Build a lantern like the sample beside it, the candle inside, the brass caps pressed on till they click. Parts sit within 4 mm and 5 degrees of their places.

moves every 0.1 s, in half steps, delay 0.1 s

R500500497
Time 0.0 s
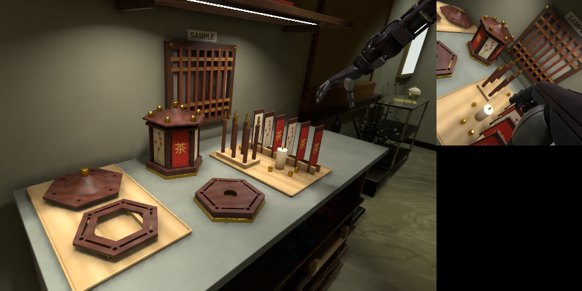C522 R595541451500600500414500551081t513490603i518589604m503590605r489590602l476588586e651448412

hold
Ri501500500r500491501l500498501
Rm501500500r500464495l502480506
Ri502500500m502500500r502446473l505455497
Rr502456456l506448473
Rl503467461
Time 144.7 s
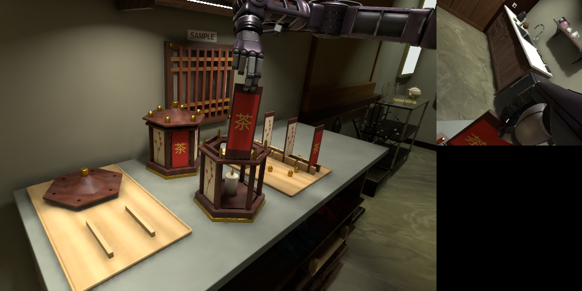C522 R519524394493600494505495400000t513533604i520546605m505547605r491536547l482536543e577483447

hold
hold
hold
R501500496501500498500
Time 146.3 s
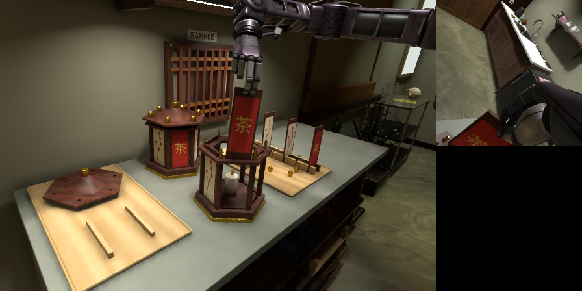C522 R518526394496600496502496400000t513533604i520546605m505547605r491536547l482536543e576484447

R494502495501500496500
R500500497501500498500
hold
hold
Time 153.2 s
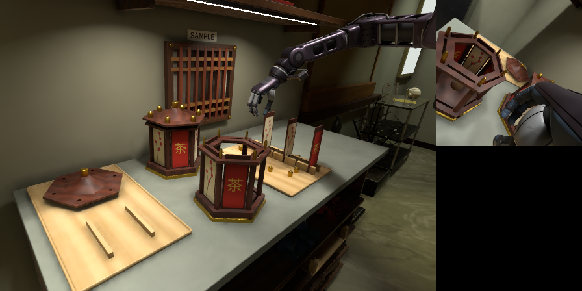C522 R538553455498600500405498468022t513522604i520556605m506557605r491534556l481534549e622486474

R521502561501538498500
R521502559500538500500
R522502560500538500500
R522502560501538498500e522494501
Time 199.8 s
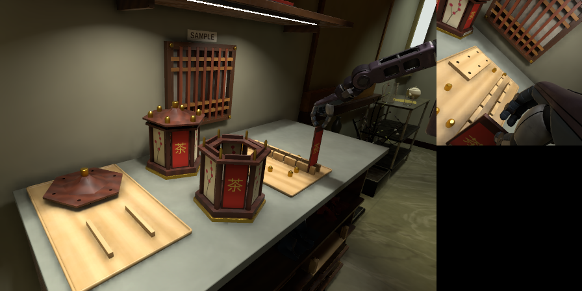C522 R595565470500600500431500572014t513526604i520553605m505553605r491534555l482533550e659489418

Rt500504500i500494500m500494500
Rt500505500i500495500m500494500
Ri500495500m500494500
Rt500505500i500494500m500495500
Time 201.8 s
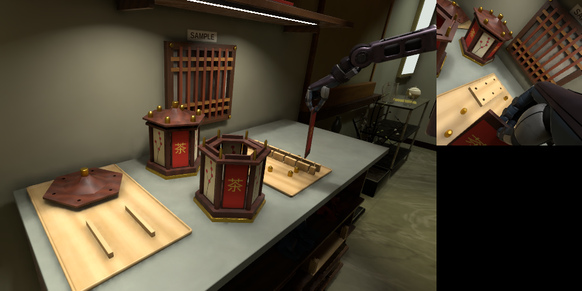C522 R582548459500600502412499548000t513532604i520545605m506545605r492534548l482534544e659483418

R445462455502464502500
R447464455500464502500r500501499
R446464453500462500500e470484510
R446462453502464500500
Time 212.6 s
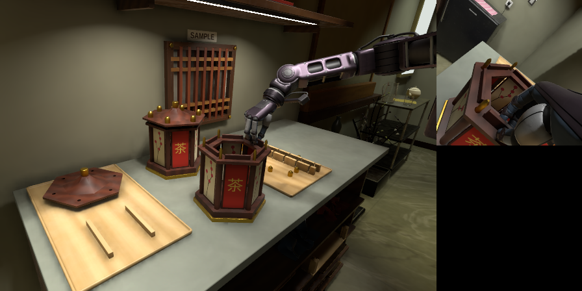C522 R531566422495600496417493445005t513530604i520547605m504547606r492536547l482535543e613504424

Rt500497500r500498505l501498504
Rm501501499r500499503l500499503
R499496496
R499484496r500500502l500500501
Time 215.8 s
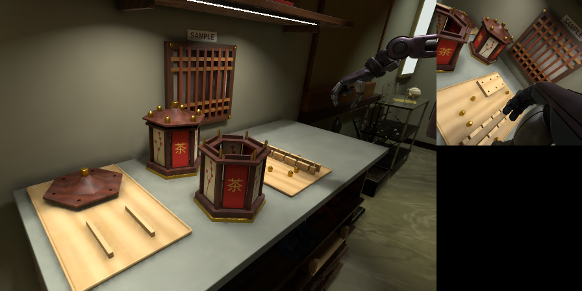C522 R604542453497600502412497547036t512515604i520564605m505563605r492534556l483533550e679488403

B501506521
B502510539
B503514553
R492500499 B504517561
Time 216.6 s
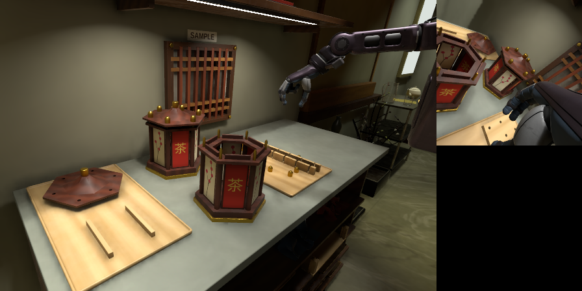C522 R557542445497600501402497522036t512515604i520564605m505563605r492534556l483533550e645488416

B501504515
B501502511
B503505522
B505509541
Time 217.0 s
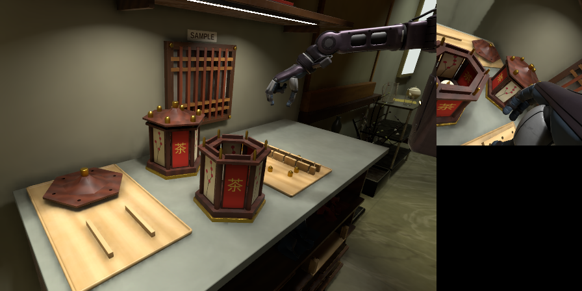C522 R549542442496600500401496516036t512515604i520564605m505563605r492534556l483533550e636488418

B507512555
B508515563
B508515564
B508514560
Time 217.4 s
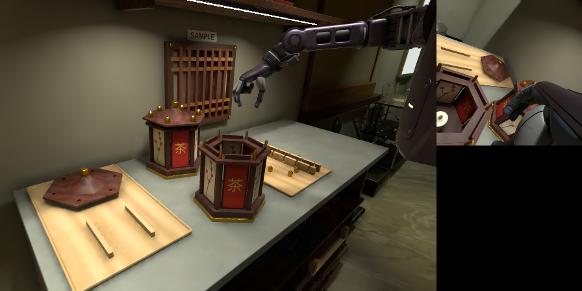C522 R520542431497600500400497499036t512515604i520564605m505563605r492534556l483533550e613488422

B506511548
B504508533
B502504517
B502502511
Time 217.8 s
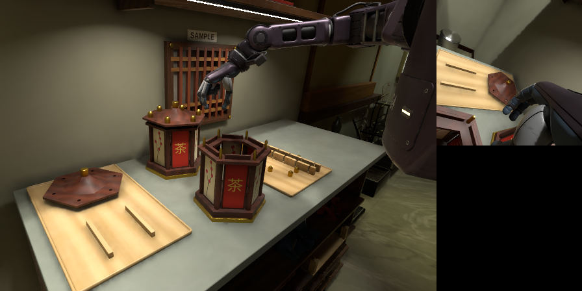C522 R500542419497600500401497486036t512515604i520564605m505563605r492534556l483533550e591488422

B504503521
B507507539
B510510553
B512511561
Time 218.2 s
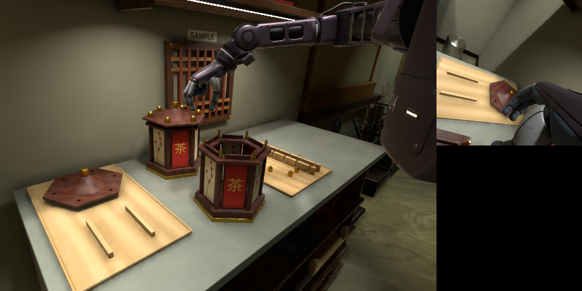C522 R489542412496600499403496478036t512515604i520564605m505563605r492534556l483533550e580488422

B513512563
B512511559
B510509548
B507506534
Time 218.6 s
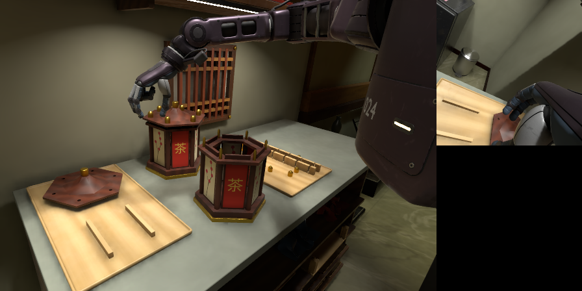C522 R462542390497600499408497461036t512515604i520564605m505563605r492534556l483533550e551488417

B503503516
B502501511
B505502521
B509504539
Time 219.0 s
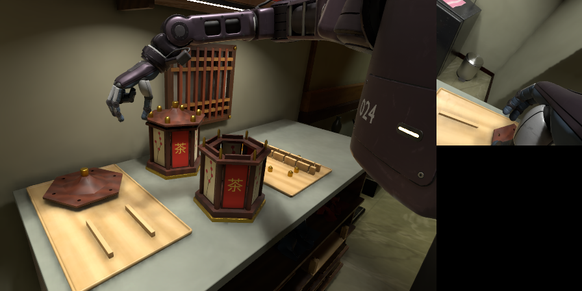C522 R456542383497600498411496455036t512515604i520564605m505563605r492534556l483533550e540488414

B512506553
B515507562
B516508565
B514507560
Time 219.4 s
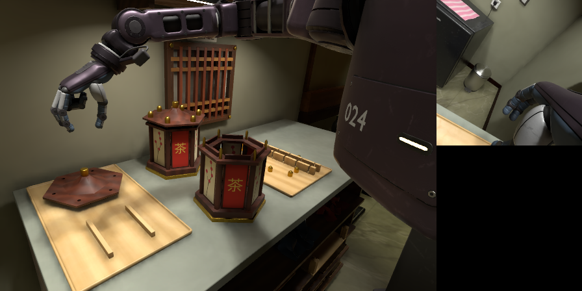C522 R437542361497600498419497441036t512515604i520564605m505563605r492534556l483533550e518488407

B511506550
B508504536
B504502518
hold
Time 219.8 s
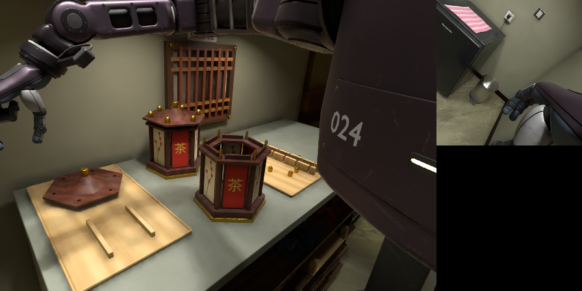C522 R424542341498600498428497431036t512515604i520564605m505563605r492534556l483533550e496488396

hold
hold
hold
hold
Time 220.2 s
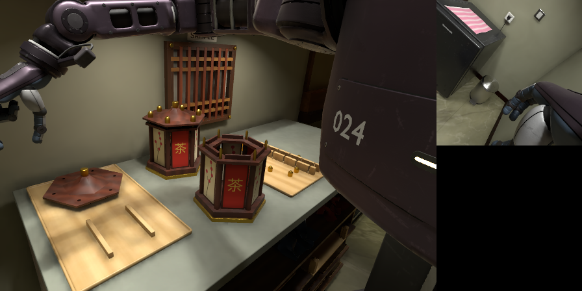C522 R425542341497600497428496431036t512515604i520564605m505563605r492534556l483533550e496488396

R499502496
R502512498e502512500
R502528500e502530502
R502542500e502544502
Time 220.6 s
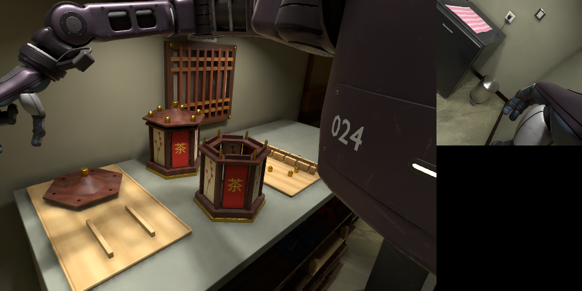C522 R425544341498600498428497431036t512515604i520564605m505563605r492534556l483533550e495489396

R500550498e500548500
R502554498e500548500
R502548498e500546500
R502542498e502544500
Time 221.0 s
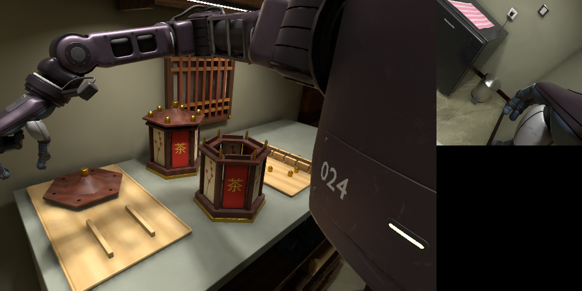C522 R425555341498600498428497431036t512515604i520564605m505563605r492534556l483533550e495498396

R502532498e502544502
R502518498e502530502
hold
hold
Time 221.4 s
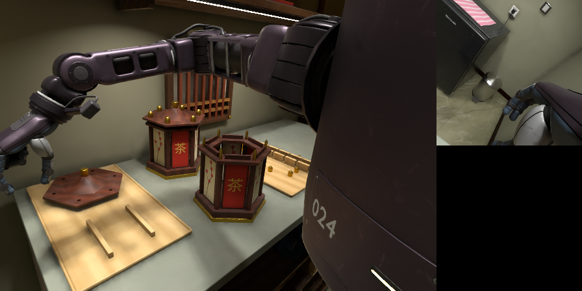C522 R424561341497600498428496431036t512515604i520564605m505563605r492534556l483533550e496507396

hold
R502500498
hold
R499502504500502500500
R497504515500508500500
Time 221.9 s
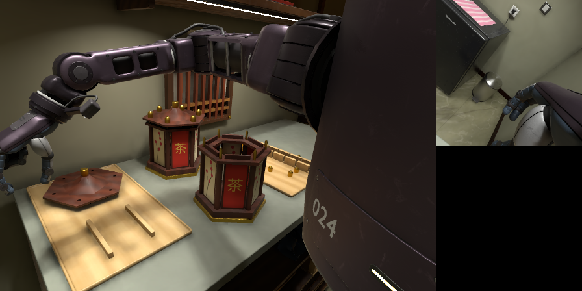C522 R425561341498600498428497431036t512515604i520564605m505563605r492534556l483533550e496507396

R494510532500514500500
R489516549502522500500
R483520569502528500500
R481524581500534500500
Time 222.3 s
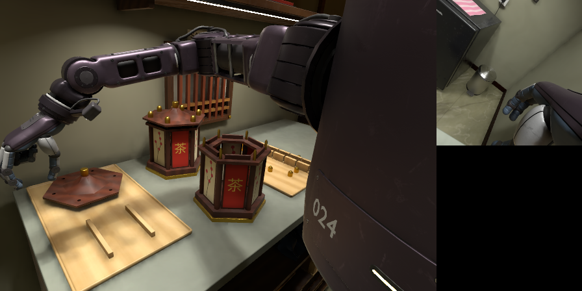C522 R423563350498600498420497440036t512515604i520564605m505563605r492534556l483533550e498508397

R479526588500538500500
R477528592502538498500
R477528592502538498500
R479526590502538500500
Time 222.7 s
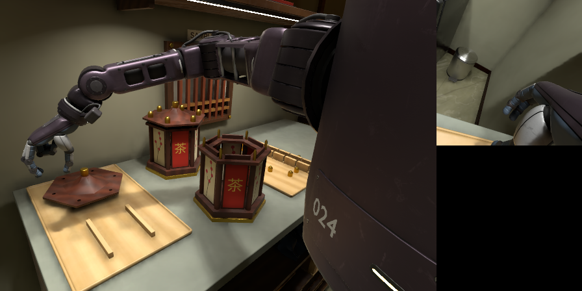C522 R418569369499600499407498464036t512515604i520564605m505563605r492534556l483533550e501509398

R479526590502538500500
R477526590502538500500
R477528590502538500500
R477528590502538500500
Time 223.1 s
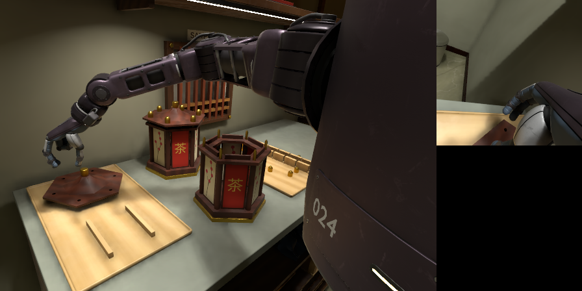C522 R413575389499600499400499492036t512515604i520564605m505563605r492534556l483533550e500510398

R479528588502538500500
R478528586502538500500e457504480
R480526573500532500500
R483522558500526500500
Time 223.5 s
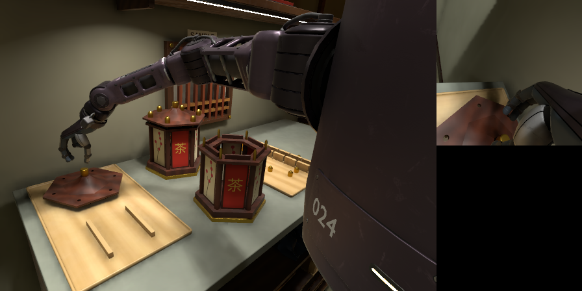C522 R409581408500600500402500519036t512515604i520564605m505563605r492534556l483533550e494511395

R491524536502518500500
R495522515
R498514502
R502504500
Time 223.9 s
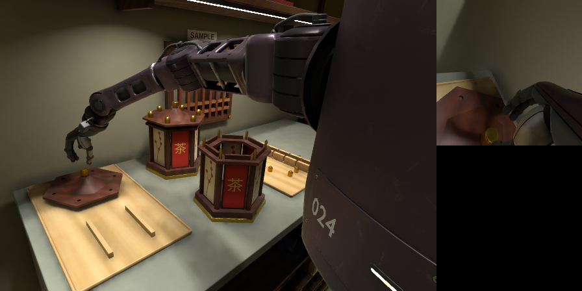C522 R407587416500600500404500529036t512515604i520564605m505563605r492534556l483533550e487514391

hold
hold
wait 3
R501496496
hold
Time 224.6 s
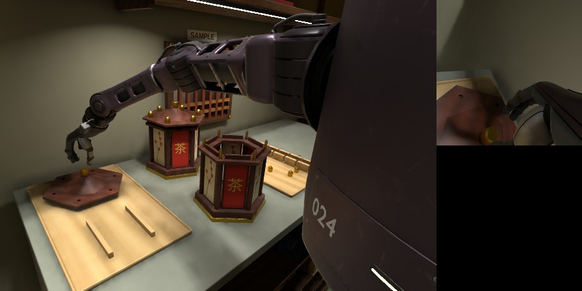C522 R407587416500600500404500529036t512515604i520564605m505563605r492534556l483533550e487515390

hold
R505506493
R507516493t500501500
R507528495t500506500i500498500m500498500r500500499
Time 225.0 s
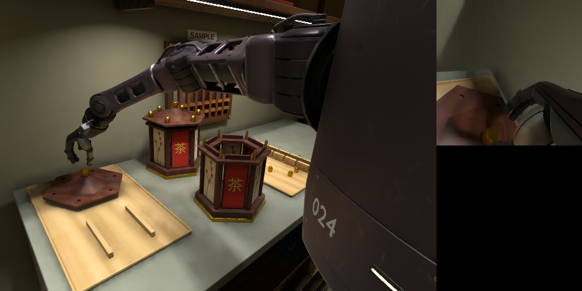C522 R407588415500600500404500529036t512515604i520564605m505563605r492534556l483533550e487515390

R505534495500502500500t500505500i500495500m500496500r499500500
R505528495t500505500m500496500
R503520495t500504500i500495500m500496500
Rt500504500i500495500m500496500
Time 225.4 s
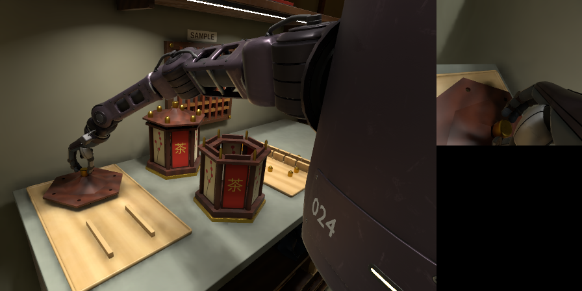C522 R407594415500600500405500530027t513520604i520559605m505560605r491534556l482533550e485518389

R504502497t500504500i500495500m500496500
Rt500502500i500495500m500496500r501500500
Rt500499500i500495500m500496500
Ri500495500m500496500
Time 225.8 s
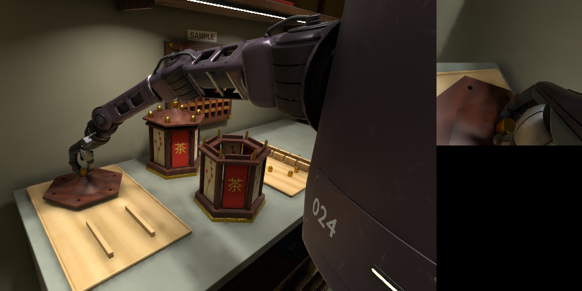C522 R407595415500600500404500530019t513523605i520554606m505555605r492534556l482533550e485519388

Ri500500499m500495500
Ri500501500m500495500
Rt500507498i500497499m500499499
Rt501514497i499493499m500497498r499500497l500500498
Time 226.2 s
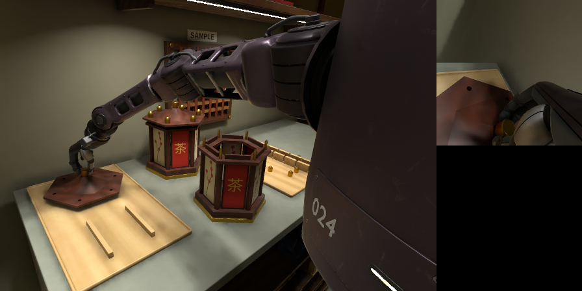C522 R407595415500600500405500530019t513521605i520553605m505551606r492534556l482533550e485519388

Rt502519494i499490497m499494496
Rt501512497i499494498m500496498
R501496496m500495498r500500498l500500498
R501484496r500500498
R503470493r500500498l501500498
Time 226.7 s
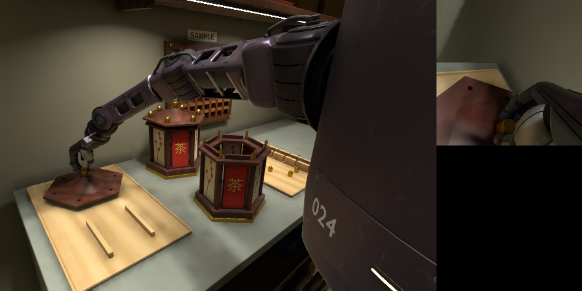C522 R407595415500600500405500530015t513524604i520550605m505552605r491534553l482533547e485519388

R504456479500496500500
R504448460500492500500t501512497r500500498l500501498
R506440436500488500500t501513496i499493497m499494497
R506436415500486500500t501515495i498492497m499493497r500501498l500500498
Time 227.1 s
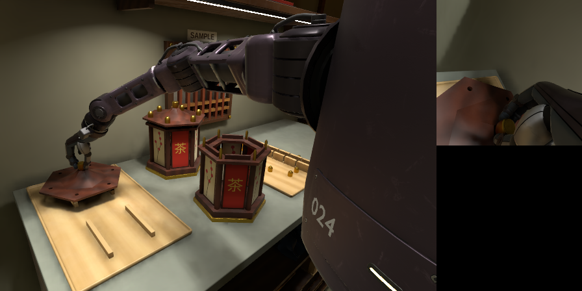C522 R407588411500600500404500527015t513524604i520551605m506552605r492534551l482533545e488514391

R506436405500484500500t502516495r500501498l500501498
R505436403500484500500
R505438403498482500500
R505440403498482500500
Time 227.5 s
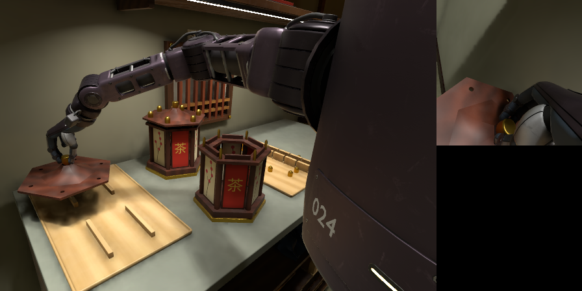C522 R408575393500600500401500516015t513524604i519551605m505552605r492535548l482535543e495509395

R505440401500482498500t501515495r500501499
R505440403500482498500
R503440404500482500500
R503440404500484500500
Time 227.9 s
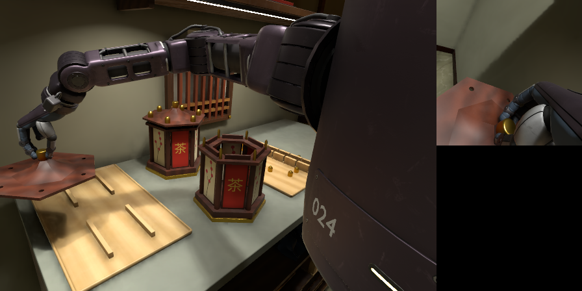C522 R408562373500600500400500503015t513524604i519551605m505552605r492535547l482535543e494507395

R505440403500484500500e472474481
R505440403498482498500
R505438403498482500500
R505440403500484500500
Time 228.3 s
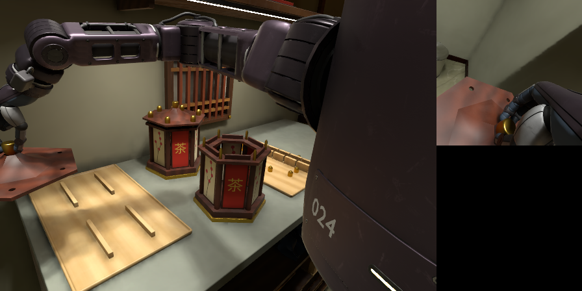C522 R409550352500600500400500491015t513524604i519551605m505552605r492536547l482535543e489502392

R505446409500484500500
R505450420500486500500
R505462440500490500500
R504474460500492500500
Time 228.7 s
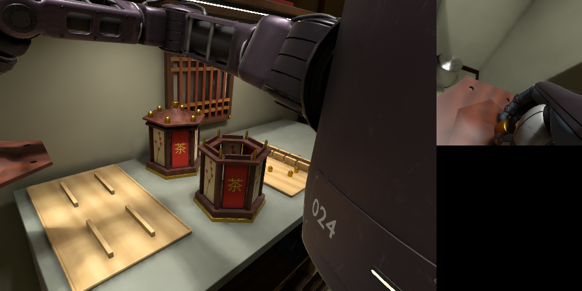C522 R409538334500600500402500480015t513524604i519551605m505552605r492536547l482535543e481497385

R502486481
hold
hold
hold
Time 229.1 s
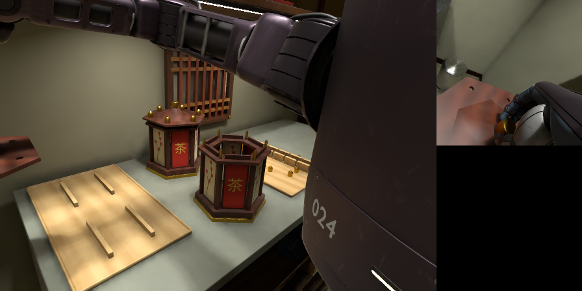C522 R409535329500600500403500476015t513524604i519551605m505552605r492536547l482535543e479495383

hold
hold
R504500499
hold
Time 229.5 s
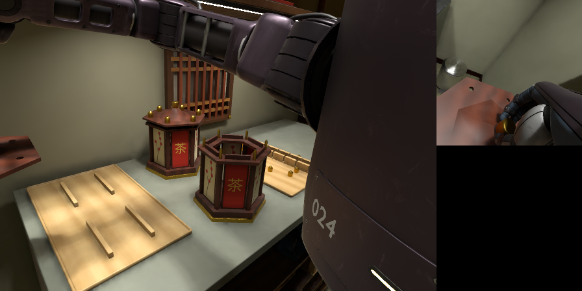C522 R409535329500600500403500476015t513524604i519551605m505552605r492536547l482535543e479495383

hold
hold
Rt500514496i499491497r500501500 B497498499
B489493497
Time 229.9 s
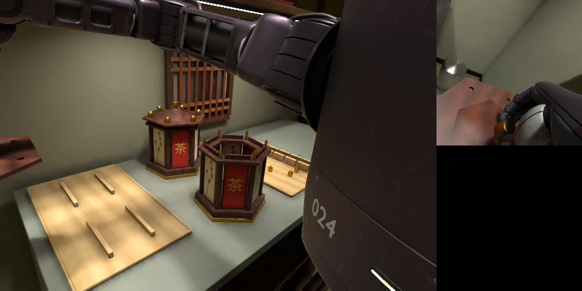C522 R410535329500600500403500476015t513524604i519551605m505552605r492536547l482535543e479496383

R504496501 B477486494
B465478490
B456472487
B451470486
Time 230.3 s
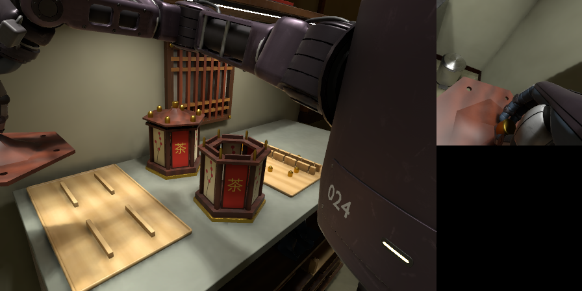C522 R419536341500600500402500478015t511524604i520550605m505552605r492536547l482535543e489496393

B450470487
B455472488
Rt502515496 B463476490
B472483492
